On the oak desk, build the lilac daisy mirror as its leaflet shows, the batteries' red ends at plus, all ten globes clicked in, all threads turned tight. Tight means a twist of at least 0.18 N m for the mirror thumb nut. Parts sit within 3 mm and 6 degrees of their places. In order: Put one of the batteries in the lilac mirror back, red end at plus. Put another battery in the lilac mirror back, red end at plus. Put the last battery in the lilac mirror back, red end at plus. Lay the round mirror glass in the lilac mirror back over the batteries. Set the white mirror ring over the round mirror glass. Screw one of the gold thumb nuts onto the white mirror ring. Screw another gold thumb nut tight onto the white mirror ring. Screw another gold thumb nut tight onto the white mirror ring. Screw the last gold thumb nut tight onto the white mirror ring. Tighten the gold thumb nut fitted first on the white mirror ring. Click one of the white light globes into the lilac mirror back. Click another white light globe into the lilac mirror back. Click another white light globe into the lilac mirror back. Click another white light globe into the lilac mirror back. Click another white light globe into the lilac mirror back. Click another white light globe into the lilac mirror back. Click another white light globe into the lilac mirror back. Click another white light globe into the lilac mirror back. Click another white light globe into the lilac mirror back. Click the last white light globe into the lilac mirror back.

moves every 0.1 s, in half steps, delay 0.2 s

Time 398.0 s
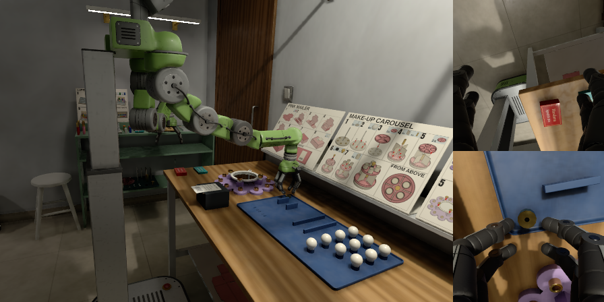C515 R576625561500600500405499470032t519476647i518524646m482524646r482476646e511549520 L417596676500600500599500510126t518574647i518426647m482426647r482574647e412556602

Rt500505500m500496500
Rt500505500i500495500m500496500r500505500
R498498497t500504500i500495500m500496500r500505500
Rt500500499i500500499m500496500
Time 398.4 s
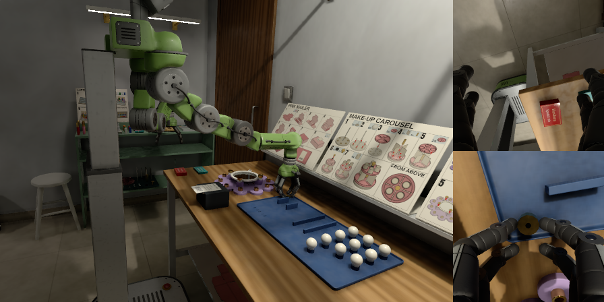C515 R576629561500600500405500470024t519480647i518520647m482521646r482480646e512549521 L417596676500600500599500510126t518574647i518426647m482426647r482574647e412556602

Rt500505498i500493497m500495498r500505498
Rt500514495i500482493m500485494r500515494
Rt500521491i500471487m500476488r500525487
Rt500522490i500469485m500477488r500523487
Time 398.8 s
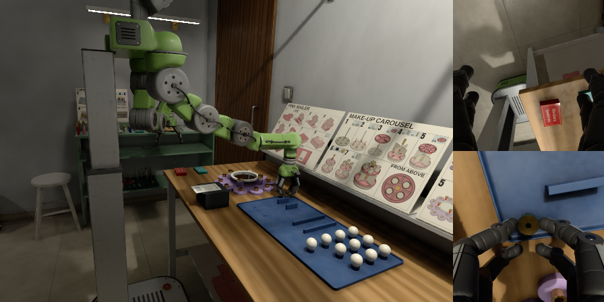C515 R576629561500600500405500470022t519482646i518519646m482515645r482486645e512550521 L417596676500600500599500510126t518574647i518426647m482426647r482574647e412556602

R498496497t500522490i500468485m500483492r500517491
R498484497i500469486m500484493r500515493
R499466498500496500500i500470487m500485493
R499444498500478500500t500521491i500471487m500486493r500514493
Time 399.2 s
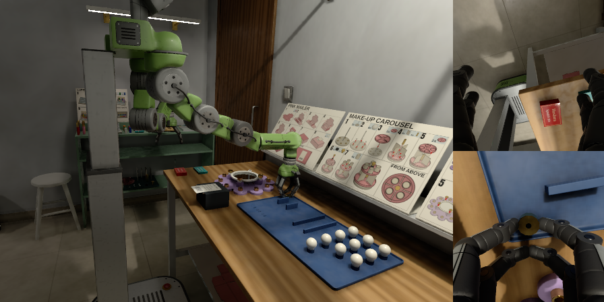C515 R576629561500600500405500470019t519483646i518518646m482506642r482495641e512550521 L417596676500600500599500510126t518574647i518426647m482426647r482574647e412556602

R495432496500456500500t500519492i500473488m500488494r500512493
R490430497500434500500t500516493i500475489m500491495r500510495
R483436498500420500500t500515494i500477490m500493496r500508496
R476448498498414501500t500514495i500479492m500494497r500507497
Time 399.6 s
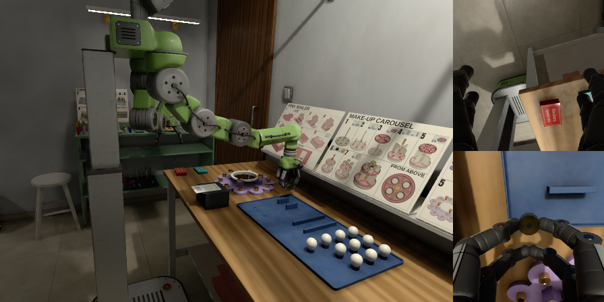C515 R575618561501600500413501451019t519484646i518519647m482506642r482495642e510550520 L417596676500600500599500510126t518574647i518426647m482426647r482574647e412556602

R470460497498414501500r500506497
R469476499498424501500t500514495m500494498
R470488497498438501500t500513495i500481493m500495498r500505498
R480494497498464501500i500482493m500496498r500504498
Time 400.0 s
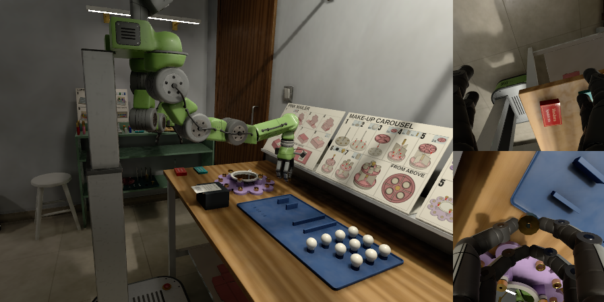C515 R571608561501600500456501410019t519483647i518519647m482507642r482495642e506548519 L417596676500600500599500510126t518574647i518426647m482426647r482574647e412556602

Rt500511496i500483494m500497499r500502499
R499498498501498502500i500484494m500498499
Rr500502499
Rt500510496i500485495m500499499r500501499
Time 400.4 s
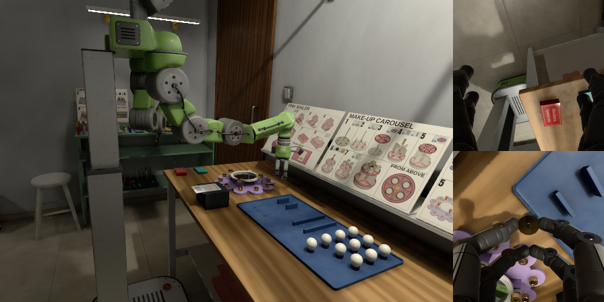C515 R567607561500600500477500403020t519483647i518519647m482507643r482494643e503549518 L417596676500600500599500510126t518574647i518426647m482426647r482574647e412556602

Rm500499500 B500500501
B501498508
Rt500512496i500483494m500497499r500503499 B502496521
Rt500512495m500496498r500504498 B504493537
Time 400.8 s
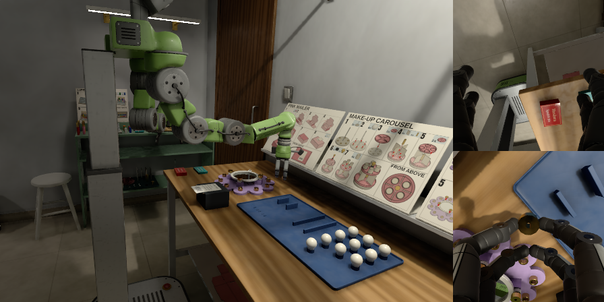C515 R567607562500600500477500403020t519483647i518519647m482508643r482494642e504549518 L416596676500600500599500511126t518574647i518426647m482426647r482574647e412556602

B506490551
Rm500497499r500503499 B508488563
B508487571
Ri500482493m500496498r500504498 B509486575
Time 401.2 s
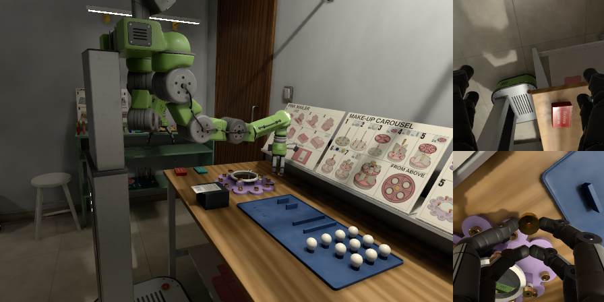C515 R565607577500600500488500401020t519483647i518519647m482507642r482494642e506549525 L401596673500600500598500522126t518574647i518426647m482426647r482574647e407556600

B509485576
B509486573
B508487566
Ri500481493 B507489557
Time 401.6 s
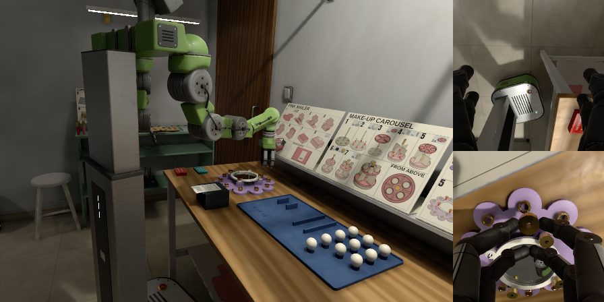C515 R555607605500600500510500400020t519483647i518519647m482507642r482494642e509549541 L375596664500600500591500542126t518574647i518426647m482426647r482574647e396556593

Rt500513495m500495498r500505498 B505492545
B503495530
B501497514
hold
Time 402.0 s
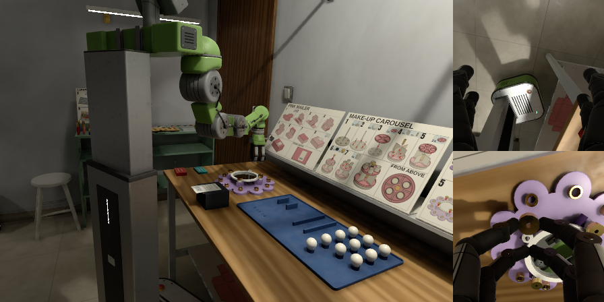C515 R545607622500600500525500403020t519483647i518519647m482507642r482494642e508549554 L358596654500600500583500555126t518574647i518426647m482426647r482574647e388556587

hold
Rt500512496i500482494m500496499r500504499
hold
hold
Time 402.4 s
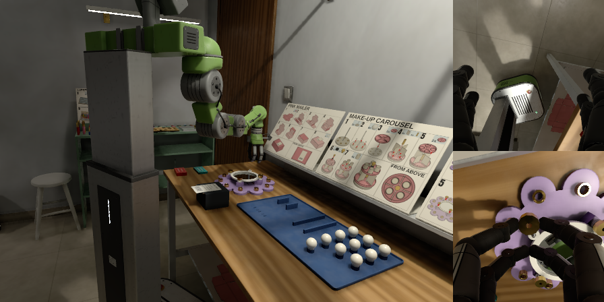C515 R543607624500600500526500403020t519483647i518519647m482507642r482494642e508549555 L356596652500600500582500557126t518574647i518426647m482426647r482574647e387556585

Rt500510496i500484494m500498499r500502499
Rt500508497i500487495m500501500r500499500
Rt500507497i500489496m500503501r500497501
Rt500507498i500490497m500504501r500496501
Rt500508497i500489496m500501500r500499500
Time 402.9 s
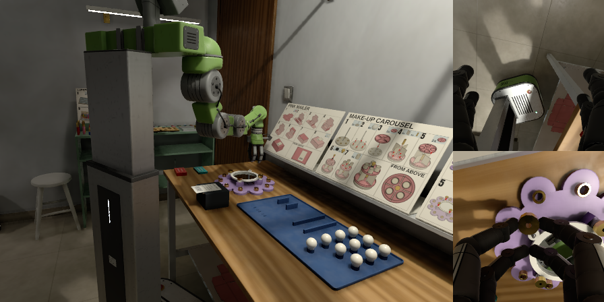C515 R543607624500600500526500403020t519482647i518519647m482508643r482493643e508549555 L356596652500600500582500557126t518574647i518426647m482426647r482574647e387556585

R498498494500488500500t500511496i500485495m500497499r500503499
R491498484500462500500t500513495i500483493m500493497r500507497
R485502476500436500500t500513495i500482493m500493497r500507497
R480504470500418500500m500496498r500504498
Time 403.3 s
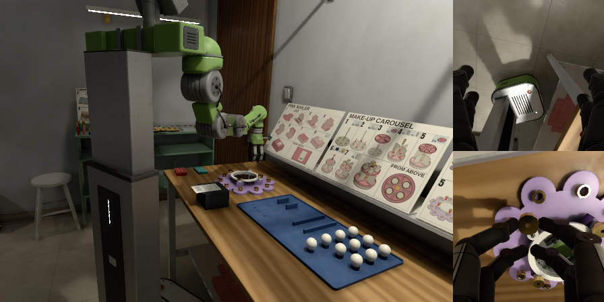C515 R543607623500600500532500405020t519482647i518518647m482508643r482493643e508549555 L356596652500600500582500557126t518574647i518426647m482426647r482574647e387556585

R477506470500410500500t500512496i500484494m500497499r500503499
R477512470500408500500t500511496m500498499r500502499
R481520474500420500500i500485495
R487526480500444500500t500510496i500486495m500499500r500501500
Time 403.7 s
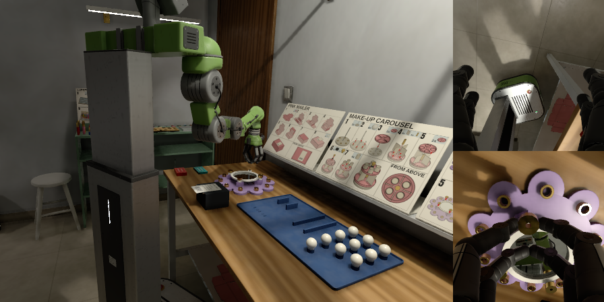C515 R539608618500600500579500438020t519483647i518518647m482507643r482494642e505551550 L356596652500600500582500557126t518574647i518426647m482426647r482574647e387556585

R493522488500466500500
R497514492500484500500m500499500
R499506496500494500500r500501500
hold
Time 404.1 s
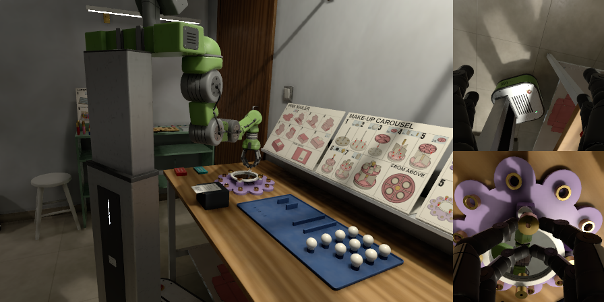C515 R537612615500600500596500471020t519482647i518518647m482508643r482494643e502553546 L356596652500600500582500557126t518574647i518426647m482426647r482574647e387556586

hold
Rt500509497i500487496m500500499
Rr500500499
R502500499500488500500i500488496
R504502502500462500500i500487495m500499500
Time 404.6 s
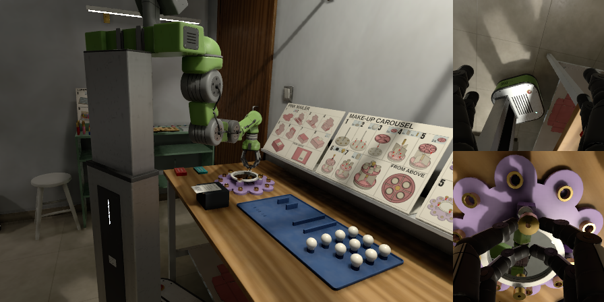C515 R536613615500600500596500472020t519482647i518518647m482508643r482494643e502553545 L356596652500600500582500557126t518574647i518426647m482426647r482574647e387556586

R507506502500442500500t500511496i500484494m500497499r500503499
R506508501500440500500t500513495i500482493m500495498r500505498
R504510499501454502500
R502514499501476502500
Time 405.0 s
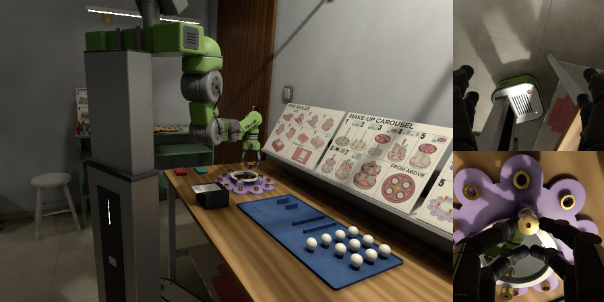C515 R537614615500600500600500494020t519482647i518519647m482508643r482493642e502552546 L356596652500600500582500557126t518574647i518426647m482426647r482574647e387556585

R502512499t500512496i500483494m500497499r500503499
R500506497
R498500497502524499500
R490498500500570500500t500510496i500485495m500499500r500501500
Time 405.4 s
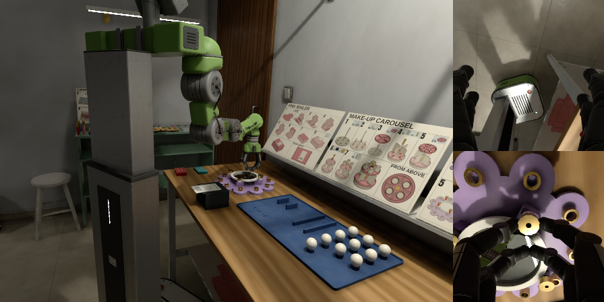C515 R538617616500600500599500516020t519483647i518519647m482507642r482494642e503552547 L356596652500600500582500557126t518574647i518426647m482426647r482574647e387556585

R486498501500606500500t500509496i500487495m500500501r500499500
R484498505500622500500t500508497i500489496m500502501r500498501
R485498506500624500500r500498501
R487498510500624500500t500509497i500488496m500500499r500501500
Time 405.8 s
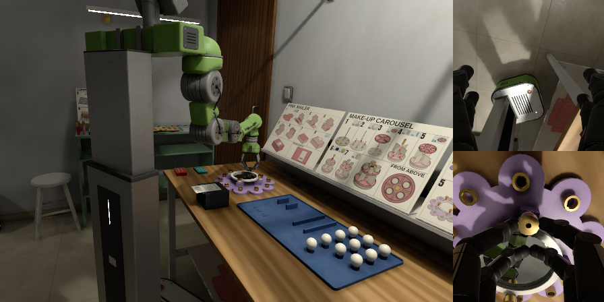C515 R536617616500600500597500474020t518482647i518519647m482508643r482494643e502554546 L356596652500600500582500557126t518574647i518426647m482426647r482574647e387556586

R491498514500624500500t500510496i500486495m500498499r500502499
R494498515502626499500t500511496m500497499r500503499
R498498517502626499500i500485494
R502498516500624500500t501511496i500484494m500497499r500503499
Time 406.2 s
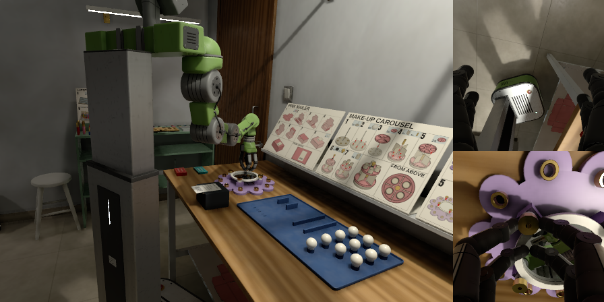C515 R533617618500600500541500409020t518482647i518519647m482508643r482493643e501557548 L356596652500600500582500557126t518574647i518426647m482426647r482574647e387556586

R506498515501624502500
R510498513500624500500i500485494m500498499r500502499
R513498510500624500500
R516498508502624499500t500510496i500486495m500499499r500501499
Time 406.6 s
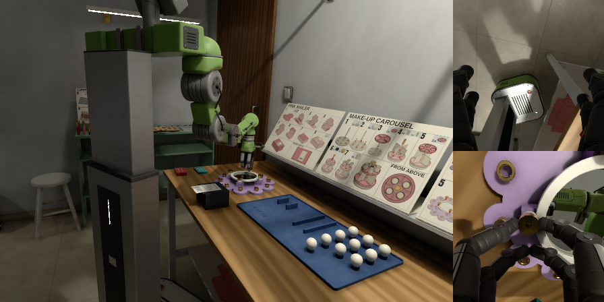C515 R533617622500600500456500410020t518483647i518519647m482507643r482494643e502559552 L356596652500600500582500557126t518574647i518426647m482426647r482574647e388556585

R518498504502624499500
R517496500500624500500
R518498497500624500500t500511496i500484494m500497499r500503499
R518498491500626500500t500513495i500482493m500495498r500505498
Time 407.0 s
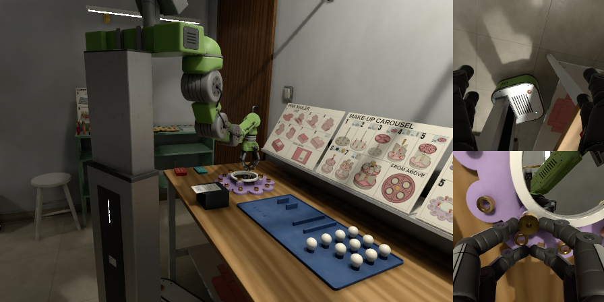C515 R536617624500600500403500477020t519483647i518519647m482508643r482494643e504559554 L356596652500600500582500557126t518574647i518426647m482426647r482574647e388556585

R516496488500626500500t500514495i500481493m500494498r500506498
R514498485500624500500m500495498r500505498
R510498483500624500500t500513495i500482493r500504498
R507496480500624500500t500512496i500484494m500497499r500503499
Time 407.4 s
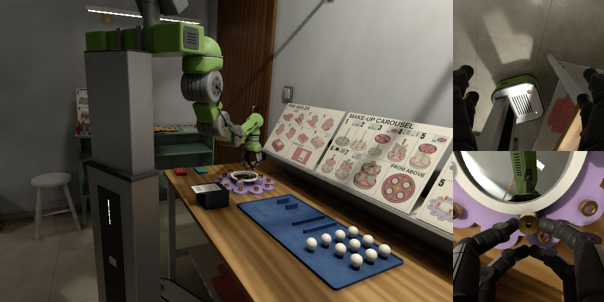C515 R540617623500600500421500561020t518483647i518518647m482507642r482494642e506560554 L356596652500600500582500557126t518574647i518426647m482426647r482574647e388556585

R504496479500624500500t500511496i499485495m500498500r500502499
R499498478500624500500i499486495m500499500r500501500
R496498481502622499500t500510497i499487496m500501500r500499500
R492498483500616500500t500509497i499489496m500501500
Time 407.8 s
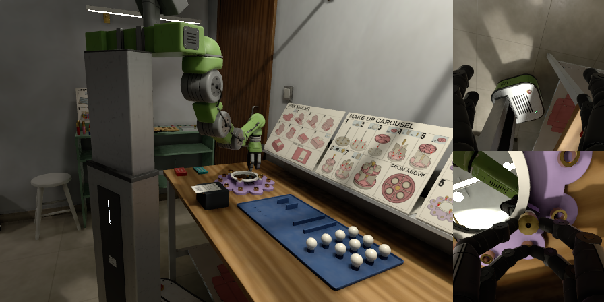C515 R542617620500600500497500600020t518482647i518518647m482507643r482494643e506563552 L356596652500600500582500557126t518574647i518426647m482426647r482574647e387556585

R492498486501594502500t501508497i499490497m500502501r500498501
R496498491500558500500i499491497m500502501r500498501
R498498494500526500500i499491497r500498501
Ri499491497m500502500
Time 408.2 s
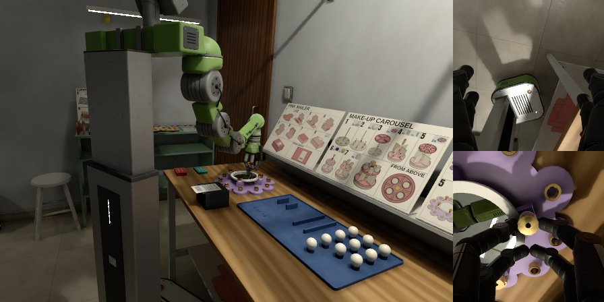C515 R540617617500600500569500572020t518482647i518518647m482509643r482493643e505567549 L356596652500600500582500557126t518574647i518426647m482426647r482574647e387556585

Rt500508497i499490497m500501500
Rt500509497i499489496m500499499r500501499
Rt500510496i499487495m500497498r500503498
Rt500506498i500493497m500498499r500501499
R502498499500496500500t500501500i500499500m500501501r500499501
